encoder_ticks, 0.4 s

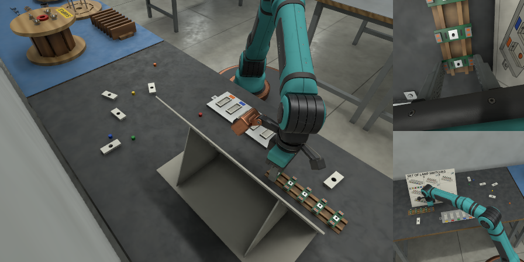R joints -52 26 79 0 75 128, 583 667 28, 0 0 -100, 97 24 0, 47. Base. Camera 987 883 636, -35 -57 -74, -84 54 -1
1458,2345,2945,2050,2901,3504,47,0,0,2048

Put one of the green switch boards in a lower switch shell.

1455,2304,2961,2035,2928,3525,42,0,0,2048
